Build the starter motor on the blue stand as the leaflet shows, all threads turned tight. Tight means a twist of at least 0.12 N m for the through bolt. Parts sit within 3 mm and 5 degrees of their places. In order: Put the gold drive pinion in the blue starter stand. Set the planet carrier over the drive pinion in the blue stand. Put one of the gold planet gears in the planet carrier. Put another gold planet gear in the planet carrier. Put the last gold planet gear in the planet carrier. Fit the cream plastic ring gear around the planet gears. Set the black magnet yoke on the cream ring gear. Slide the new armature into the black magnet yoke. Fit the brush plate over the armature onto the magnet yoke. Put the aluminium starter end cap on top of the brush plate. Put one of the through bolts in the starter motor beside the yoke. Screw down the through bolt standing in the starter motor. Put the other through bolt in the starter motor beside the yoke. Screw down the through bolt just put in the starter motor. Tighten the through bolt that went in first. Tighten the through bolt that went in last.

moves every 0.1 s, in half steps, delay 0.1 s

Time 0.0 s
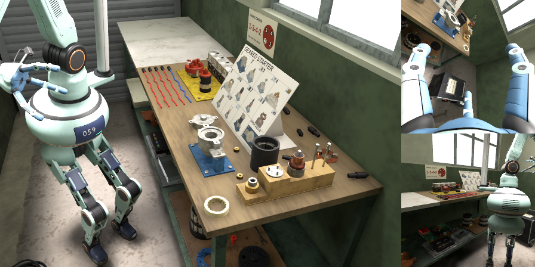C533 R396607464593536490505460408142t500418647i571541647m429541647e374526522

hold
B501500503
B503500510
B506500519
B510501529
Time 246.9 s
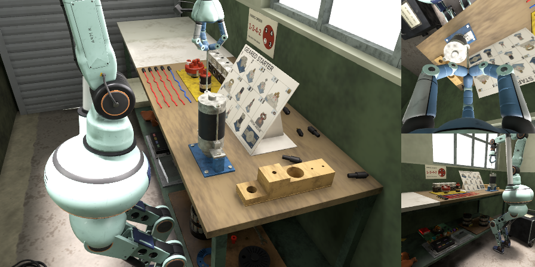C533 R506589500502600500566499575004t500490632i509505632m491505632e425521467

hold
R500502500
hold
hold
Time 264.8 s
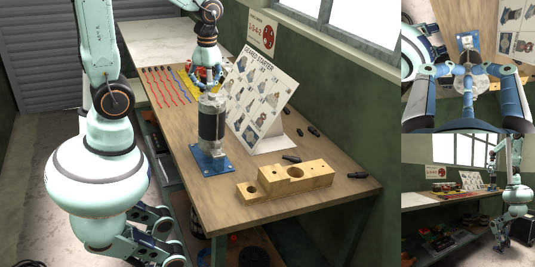C533 R505622500500600500597500474013t500485633i512508633m488507633e433520471

R500500500500386500500
R500500500498384501500
R500500500498384501500
R500500500500386500500
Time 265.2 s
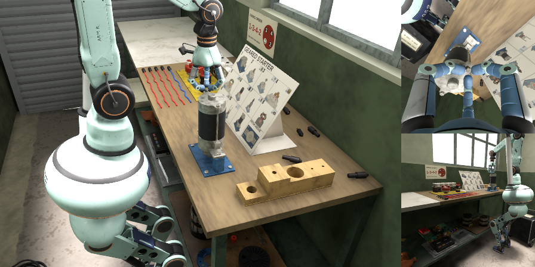C533 R505622499500600500582500558013t500485633i512508633m488507633e433520471

R500500500500386500500
R500500500498386501500
R500500500498386501500
R500500500500382500500
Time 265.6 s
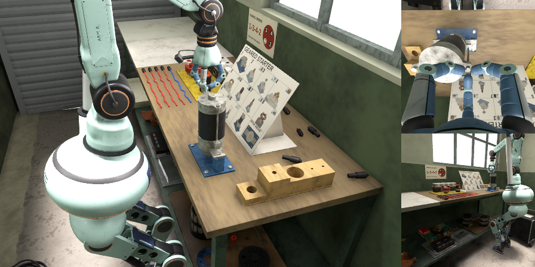C533 R505622499500600500509500600013t500485633i512508633m488507633e433520471

R500500500500384500500
R500500500500384500500
R500504500498386501500
R500508500498392501500t500505500i495497500m505497500
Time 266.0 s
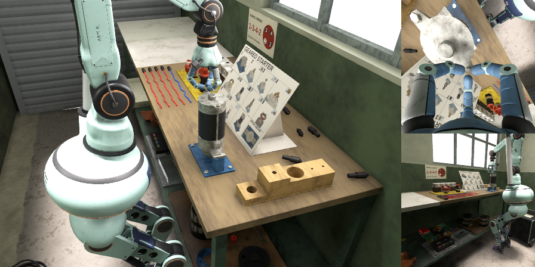C533 R505622500500600500430500571013t500485633i512508633m488507633e433520471

R500508500500432500500
R500506500t500505500
Rt500505500i495497499
R500502500500500500500t500503498i495497496m506497496
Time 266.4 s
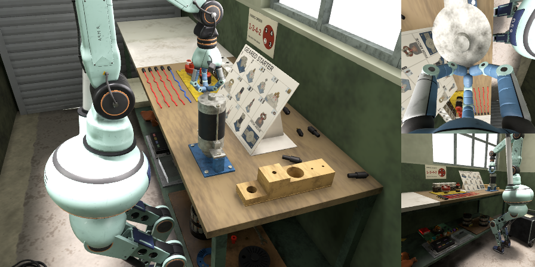C533 R505623500500600500407500537005t500489633i509506633m491505633e434520471

Rt500503497
hold
R500502500500510500500i495497496
R500502500500550500500
